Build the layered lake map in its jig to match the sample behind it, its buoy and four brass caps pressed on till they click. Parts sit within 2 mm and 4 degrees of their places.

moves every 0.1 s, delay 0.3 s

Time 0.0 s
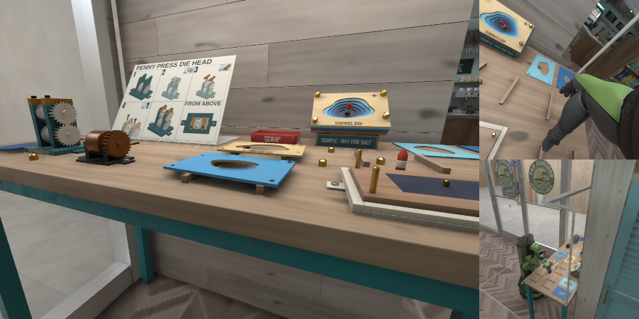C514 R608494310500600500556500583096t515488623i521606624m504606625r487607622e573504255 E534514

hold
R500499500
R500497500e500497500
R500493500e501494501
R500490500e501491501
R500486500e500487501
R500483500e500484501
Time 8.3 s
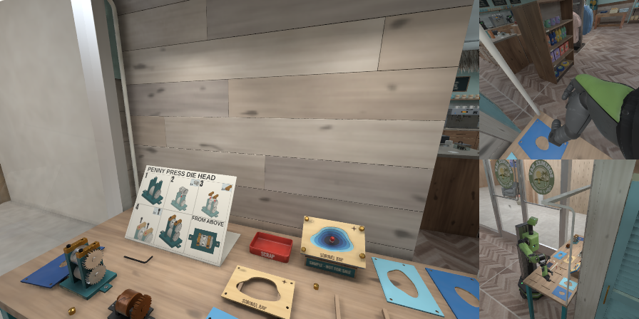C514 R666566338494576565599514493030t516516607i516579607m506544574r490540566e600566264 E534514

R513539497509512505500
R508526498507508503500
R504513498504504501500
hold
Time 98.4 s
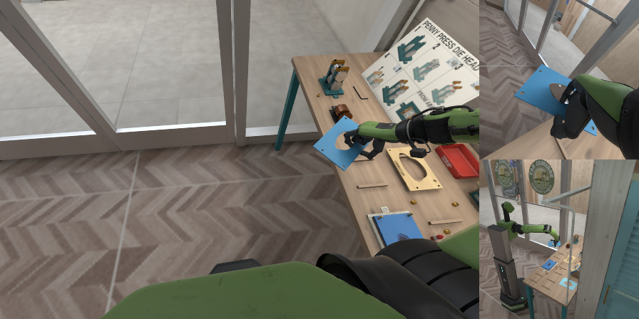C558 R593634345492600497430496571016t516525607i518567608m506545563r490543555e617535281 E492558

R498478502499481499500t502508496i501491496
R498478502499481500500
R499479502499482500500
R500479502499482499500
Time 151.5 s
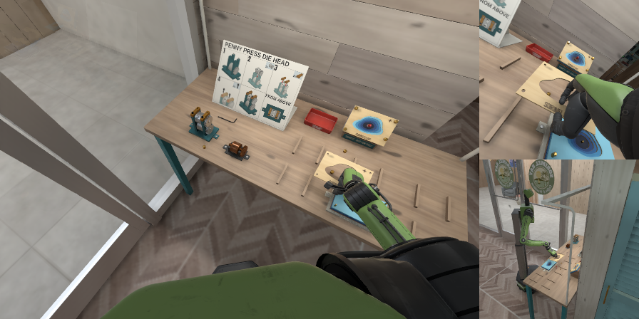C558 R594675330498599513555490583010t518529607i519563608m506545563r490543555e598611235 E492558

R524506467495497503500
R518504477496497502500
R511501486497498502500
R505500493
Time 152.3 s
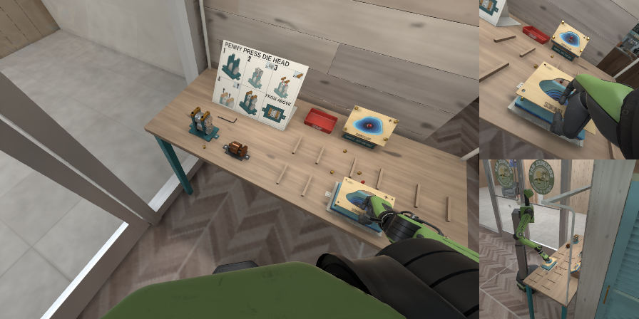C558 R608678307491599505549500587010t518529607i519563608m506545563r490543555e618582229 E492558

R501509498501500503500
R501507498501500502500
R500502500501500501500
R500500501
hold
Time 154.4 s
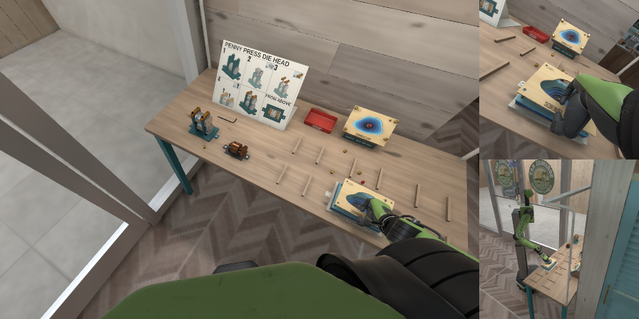C558 R608681306487599507550501587010t518529607i518563608m506545563r490543555e617584228 E492558

R499500501500500500500
hold
hold
R500500500500497501500
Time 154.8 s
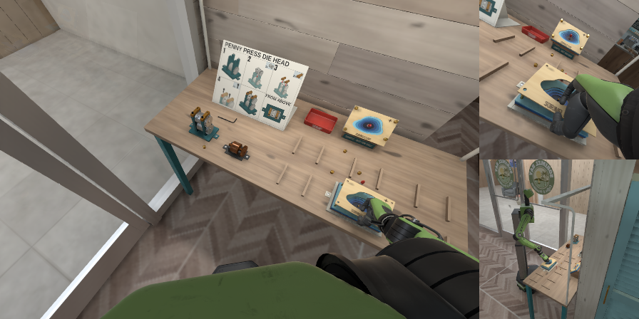C558 R608681306487599507550501586010t519529607i518564608m506545563r490543555e617585228 E492558

R500501499501494501500
R500501499501495501500
hold
hold
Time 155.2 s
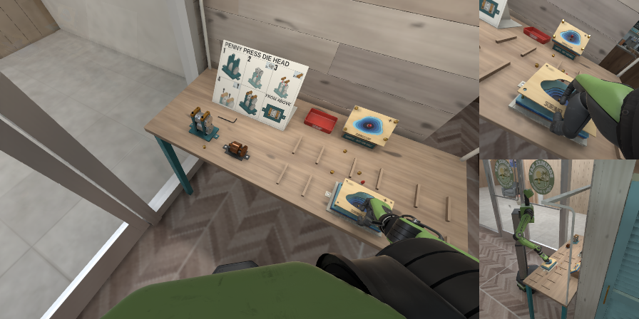C558 R608681306486599507548501588010t519529607i518564608m506545563r490543555e617585228 E492558

R500499500
hold
hold
hold
hold
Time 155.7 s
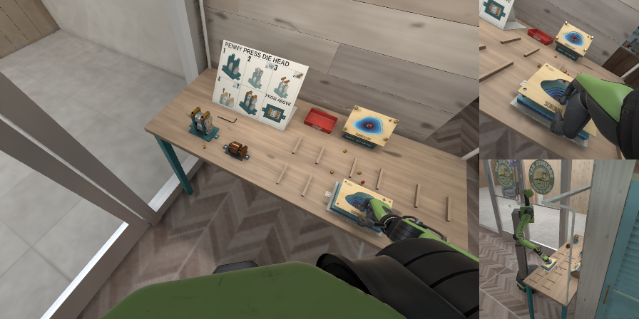C558 R608681306485599507545500589010t519529607i518564608m506545563r490543555e617584228 E492558

hold
hold
R499501501
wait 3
R500499500
hold
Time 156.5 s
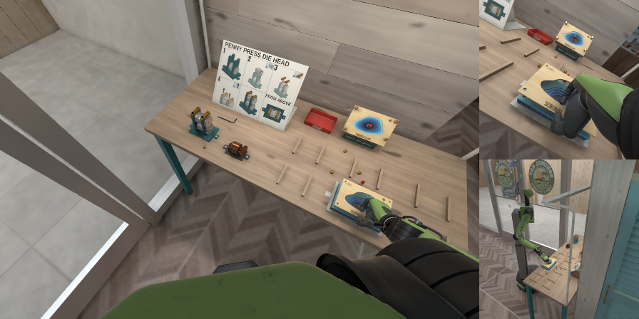C558 R608682306485599507545500589010t519529607i518564608m506545563r490543555e617584228 E492558

R500499500
hold
hold
hold
hold
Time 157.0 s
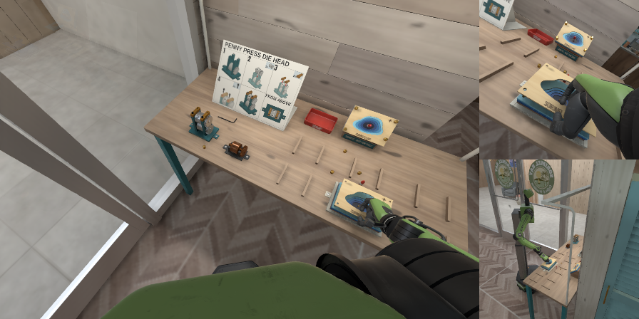C558 R608681306485599507545500589010t519529607i518564608m506545563r490543555e617584228 E492558

R500500499
hold
R500500500500500499500
hold
hold
R499499500500500501500
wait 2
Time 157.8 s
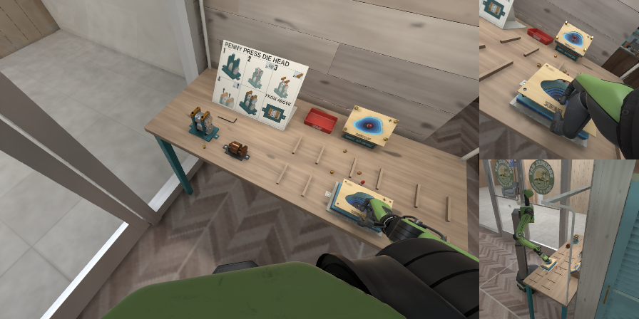C558 R608681306486599507545500589010t519529607i518564608m506545563r490543555e617584228 E492558

hold
R500500501
hold
hold
R500501500
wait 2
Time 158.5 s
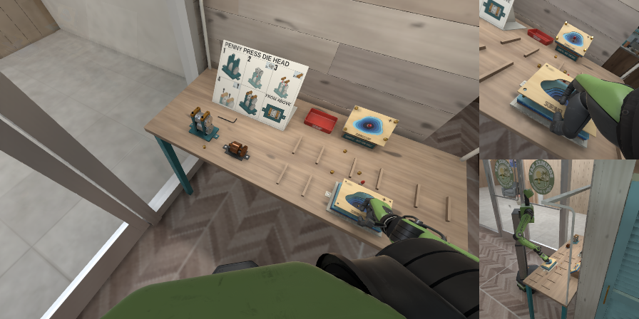C558 R608681306485599507545500589010t519529607i518564608m506545563r490543555e617584228 E492558

B500500501
Rt499508495 B500500511
B500500526
R499499502500500500500 B500500537
B500500534
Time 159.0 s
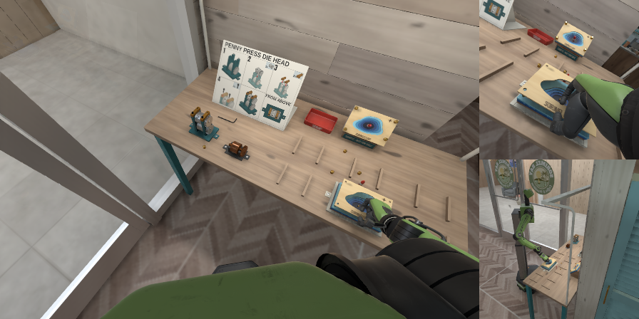C558 R608682306485599507545500589010t519529607i518564608m506545563r490543555e617584228 E492558

B500500519
R500500499
R501500498
hold
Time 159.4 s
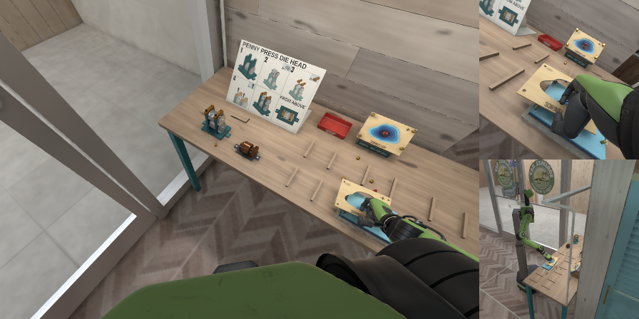C558 R608681306485599507545500589010t517529606i518564608m506545563r490543555e617584228 E492558

hold
hold
R502500497499502500500
R506500492498503500500
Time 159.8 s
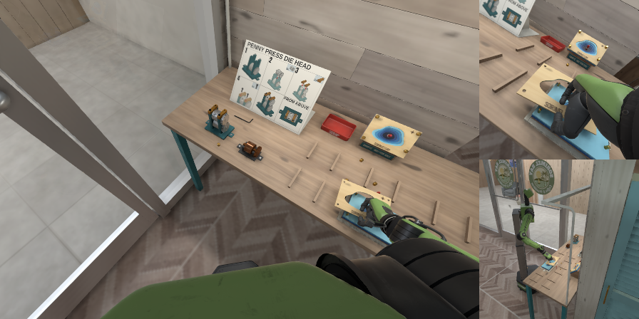C558 R608681306485599507545500589010t517529606i518564608m506545563r490543555e617584228 E492558

R507500489497504500500
R507500490497504501500
R506500491498504501500
R507501491497504500500
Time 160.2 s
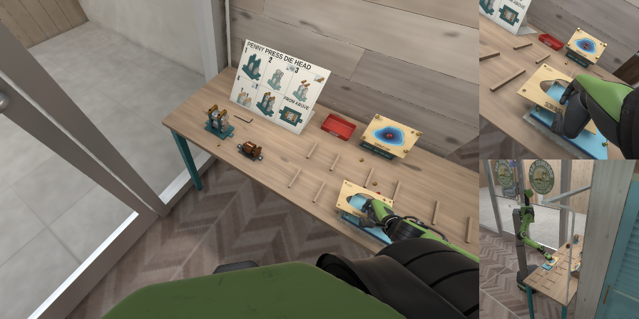C558 R610681305485599506547502588010t517529606i518564608m506545563r490543555e618583228 E492558

R507500490497504500500
R507500490497504500500
R506500491498504500500
R506500491498504500500
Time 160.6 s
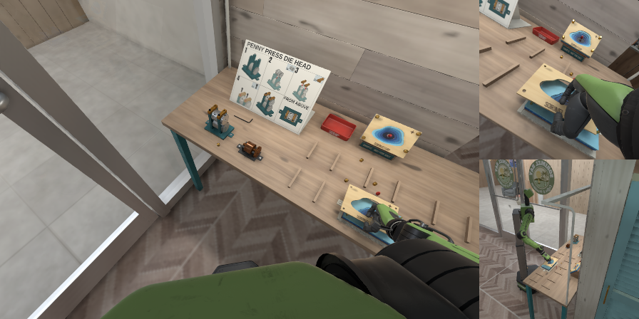C558 R612682301484599503552505586010t517529606i518564608m506545563r490543555e619579229 E492558

R504500494
hold
R500500499500500500500
hold
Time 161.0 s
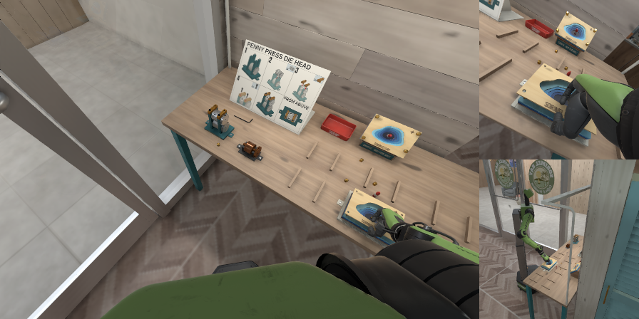C558 R615682296484599500557509582010t517529606i518564608m506545563r490543555e621576230 E492558

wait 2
R499500500
R499501500
R500503500
R500503500
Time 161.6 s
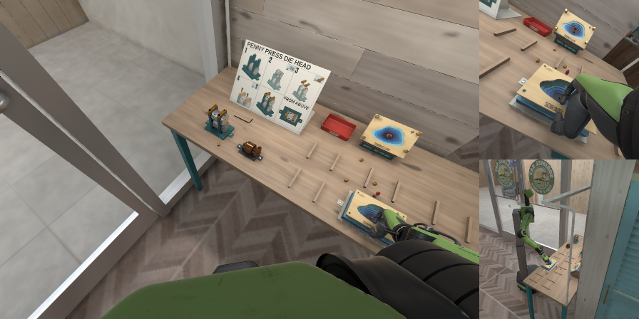C558 R616682296484599500558509581010t517529606i518564608m506545563r490543555e621575230 E492558

R500503500501500500500
R500503500
R499503500
hold
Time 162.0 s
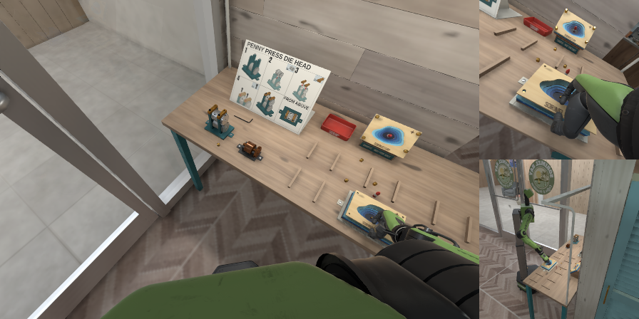C558 R616683296484599500557509581010t517529606i518564608m506545563r490543555e620577229 E492558

hold
hold
R500502501
R501504501501500499500
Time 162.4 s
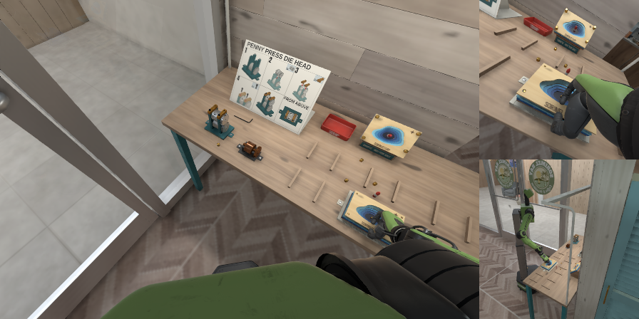C558 R616684296484599501557508581010t517529606i518564608m506545563r490543555e619579228 E492558

R501506500
R500505500501500500500t501505497i501493497
R500503500t500502499i500498499
R500501501t500499500i500501500
Rt500498500i500502500
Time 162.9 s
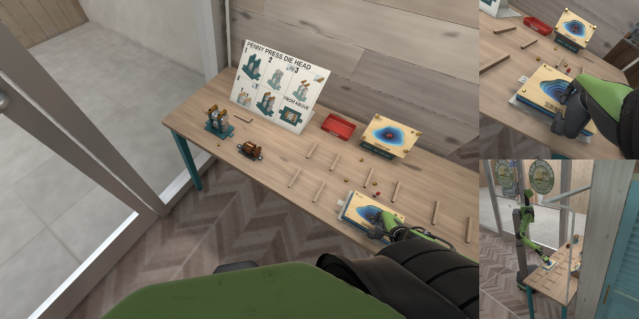C558 R616685296485599502558507581010t517529606i518564608m506545563r490543555e618581226 E492558

Rt500496500i500503500
Rt499495501i499505500
Rt499497500m500499502r500499502
Rm500499504r500499504
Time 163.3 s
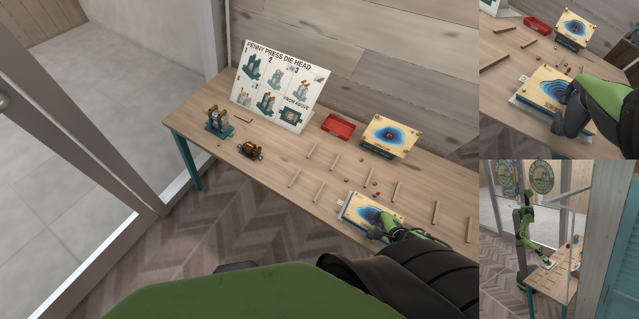C558 R616686296485599502557507582011t517528606i517565608m506545563r490543555e617582225 E492558

Rt500500499
Ri500501500
Rm500500503r500499503
Rm500499505r500499504
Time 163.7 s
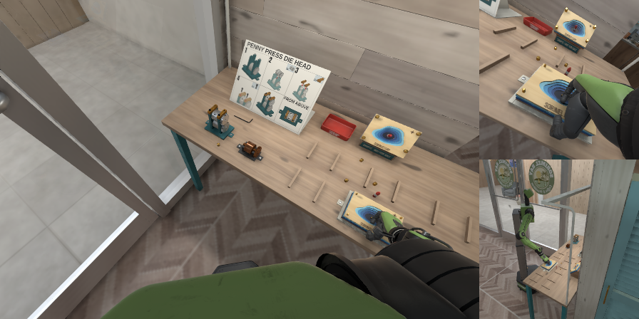C558 R616686296485599502558507582017t516524607i517570608m506544565r490542557e617583226 E492558

Ri500499500m500500505r500499505
Rm500500504
R500498500m500500503r500500503
R500494500499500500500
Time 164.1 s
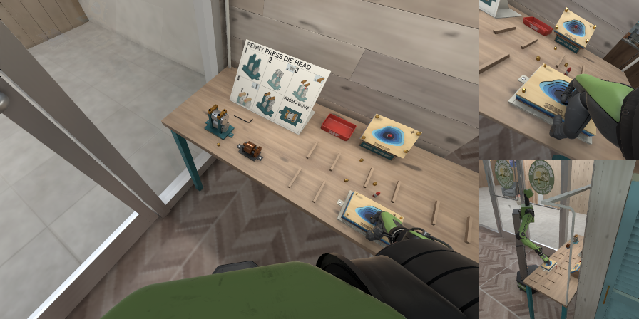C558 R616686296485599502558507582018t516524606i517570608m506544569r490541561e617583225 E492558

R501488500498500500500r500500501
R501484500497501500500
R500481501496501500500
R499481501495501499500
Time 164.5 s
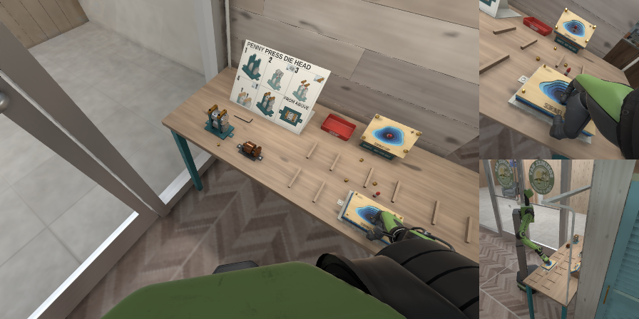C558 R616685296485599502558507581017t516524606i517569608m506543574r490540566e618581226 E492558

R499485500495501498500
R498490500496502498500
R499494500
hold
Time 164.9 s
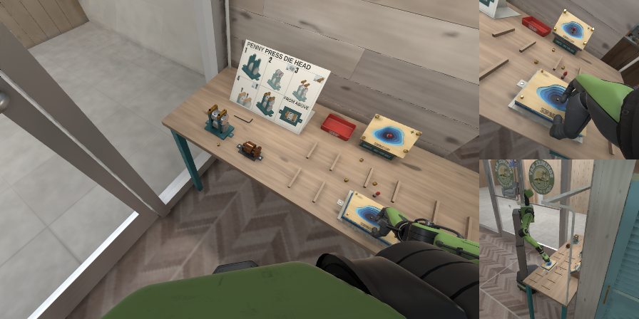C558 R616679296485599497558511580017t516524606i517569608m506543574r490540566e624568237 E492558

R500499499
hold
hold
Rt501498504i499504505
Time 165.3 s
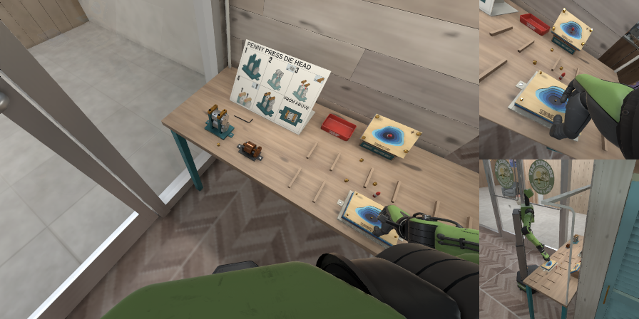C558 R616675296487599493560513579017t516524606i517569608m506543574r490540566e625563244 E492558

Rt501489514i498515515
Rt501476518i498528516
Rt499471512i500529508
Rt500475503
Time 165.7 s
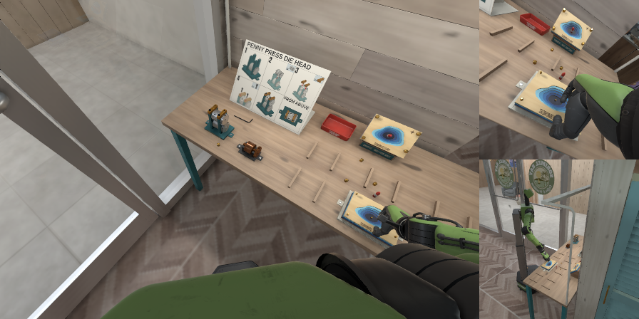C558 R616675296487599493560513579020t517523609i516572612m506543574r490540566e625562244 E492558

Rt498487499i501508499
Rt498494499
Ri500501500
hold
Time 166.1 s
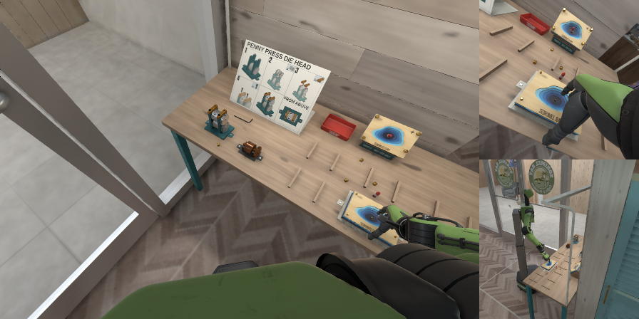C558 R616675296487599493560513579067t517491624i515604624m506543574r490540566e625562244 E492558

hold
R502499505502501501500t500508501i500496501
R506499512504503503500t500516502i500488502
R513497521507506505500t500515501i500489501
R519496528510508507500t500512500i500486500
R521497528511509509500t500510500i500488500
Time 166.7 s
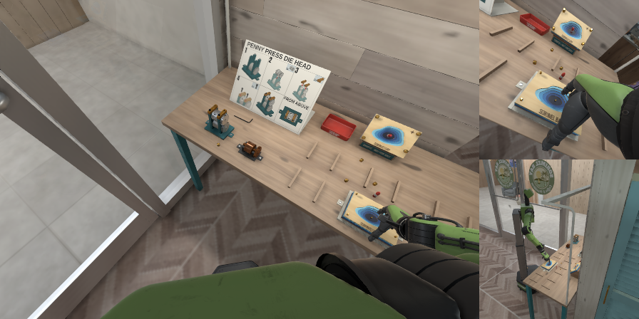C558 R616675297486599494561513578069t515490623i515605624m506543574r490540566e625563244 E492558

R521500523512509509500t500513500i500487500
R520504516512509509500t500513500i500487500
R519507510511510509500t500510500i500488500
R518509508511510509500t500498500i500499500
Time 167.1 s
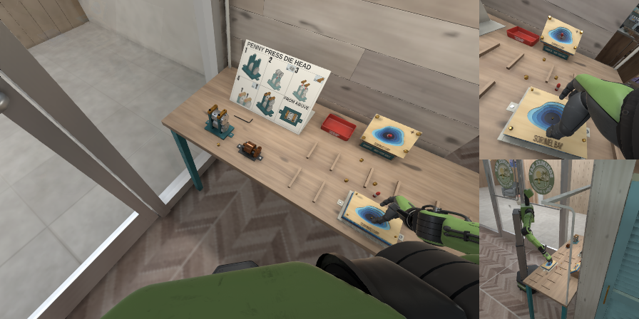C558 R623674307477597508567510573042t515508625i516587625m506543574r490540566e625565243 E492558

R518510508511510509500t500503499i500495499m500500499r500500499
R518510508511510509500t500502500i500497500m500500501r500499500
R517510508511509509500t500504500
R512508506508507506500t500502500i500499500m500500501r500500501
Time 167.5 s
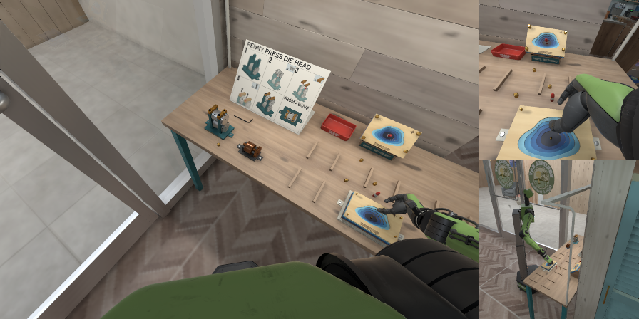C558 R631676314466590527576509565024t515519625i516574625m506543574r490540566e621576236 E492558

R507505504505505504500t500509498i500492498m500500498r500501499
R503502502t500503500i500498500m500500499r500501500
R501501501t500507499i500493499m500500498r500500498
Rt500497501i500503501m500500501r500500501
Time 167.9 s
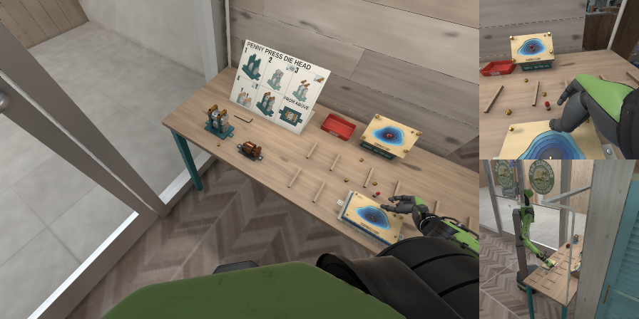C558 R637679317460580544582510556020t515522625i516571625m506543575r490540566e616588234 E492558

hold
R500500501t500499501i500502501r500500501
R500500504501500499500t499500500
R499501509503499498500t500501500
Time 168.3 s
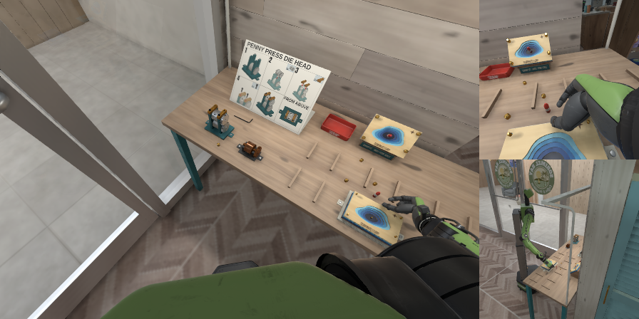C558 R638680317460579547583510555012t515528624i516566624m507543573r490540565e615590234 E492558

R499502516505499497500
R499503520506499496500i499500500
R499505518505500496500
R499507513503501498500
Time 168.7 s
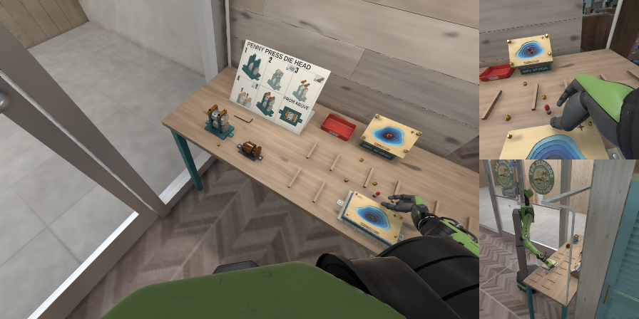C558 R638680319461578548583508555015t515525624i516568626m507543574r490540566e614592234 E492558

R498508508502503499500
R498509504500503499500
R498510503500503500500
R498510502500503500500t500501500i500498500
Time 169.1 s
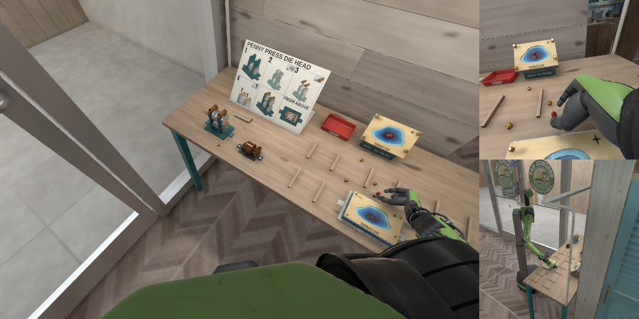C558 R638682326464577553583501556015t515526625i515568626m507543574r490540566e609599238 E492558

R499508502500503500500t500506499i501494499m500500499r500500499
R499505501t500501500i500499500m499500500r500499500
R499502501i499500500r500500501
Ri500502500m500500501r500500501
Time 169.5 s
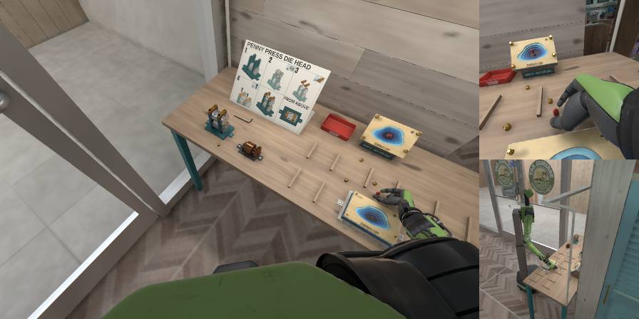C558 R637686328466576555585500552015t515526625i515568626m507543574r490540566e606603240 E492558

R500500500
Rt500504500i500496500
Rt500506500
Ri500496500
Rt500505500i501495500
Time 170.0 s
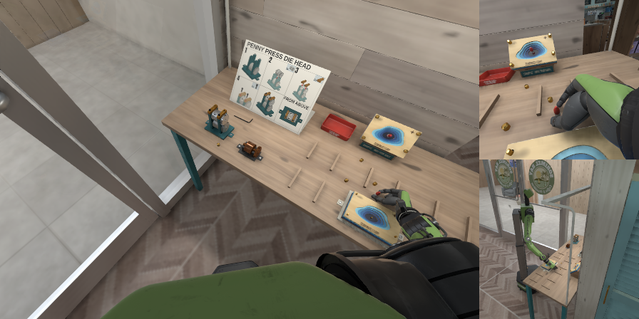C558 R637687329467577555586500551013t515527624i515566625m506543574r490540566e605605240 E492558

Rt500505500i501495500
Rt500505500i500495500
Rt500501499i500499499
Rt501505498i501495498m500500499r500500499
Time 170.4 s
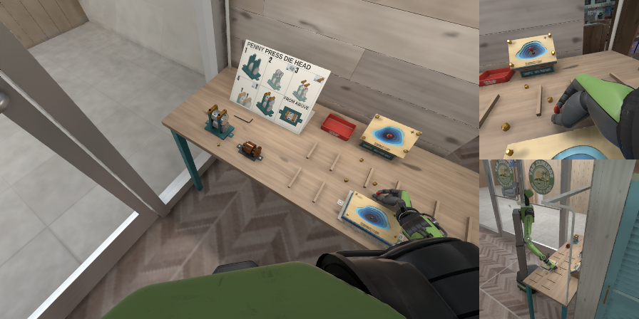C558 R637687329467577556586500551004t515533625i516562625m506543574r490540566e605605240 E492558

Rt501510497i502491497m500500497r500500497
Rt501512496i502489496
Ri501490497m500500497r500500497
Ri501489497m500500497r500500497
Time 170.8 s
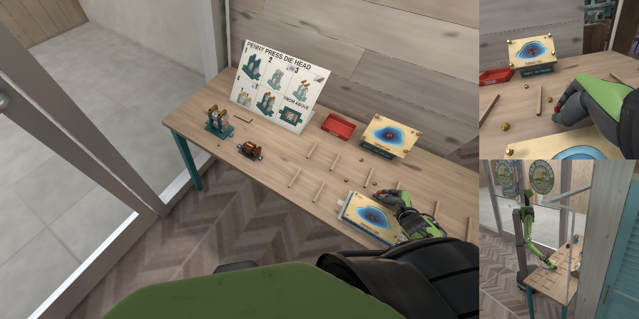C558 R637687329467577556586500551001t515535624i516559625m506543574r490540566e605605240 E492558

Rm500500497r500500497
Rt501510497i502489496m500500497r500500497
hold
Rm500500497r500501497
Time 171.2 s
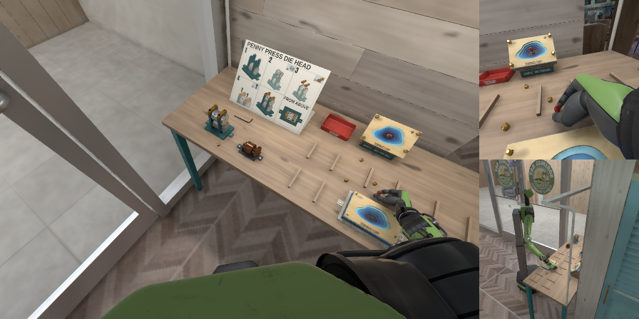C558 R637687329467577555586500551000t515536624i516559625m507543570r490540562e605605240 E492558

R500498500
R500495500m500500497r500501498
R501488500499500501500
R499481501499499501500m500501498r500501499
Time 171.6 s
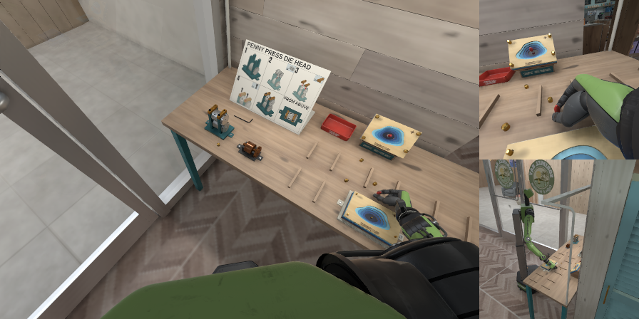C558 R637687329467577555586500551000t515536624i516558625m507544567r490541559e605605240 E492558

R493477505498499502500
R485476510499500503500
R473479517500501504500
R462483522502502505500
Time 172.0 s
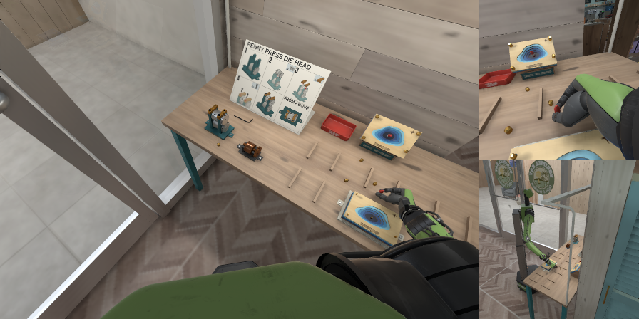C558 R637683329466577554586501551000t515536624i516558625m507544564r490542557e608601238 E492558

R456484524503502505500
R454484524504503505500
R454482523504503505500
R454480522504503505500
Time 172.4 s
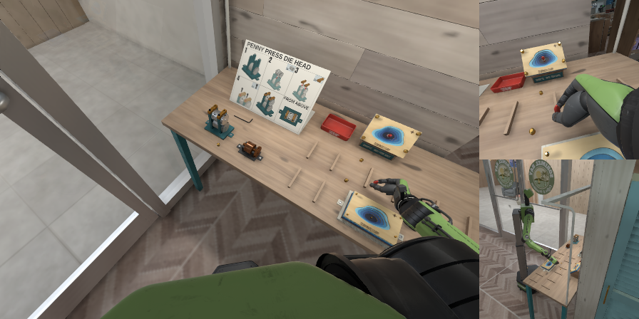C558 R626674335463575555587506550001t515536624i516558625m507545564r490542556e612595237 E492558

R454478520504503505500
R455477518503503506500
R455476516503503506500
R455474515503503506500
